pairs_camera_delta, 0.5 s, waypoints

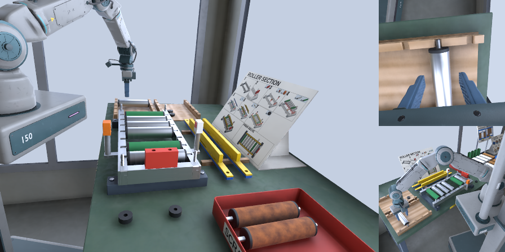R -329 -172 1224, -9 93 35, -27 -36 89, 55. Base. Camera 367, 9 -93 -34

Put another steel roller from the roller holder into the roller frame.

position x=+5 y=+48 z=+18 rotation rx=+0.1 ry=+0.0 rz=+0.1 | base forward=+0 left=+0 turn_left=+0.0
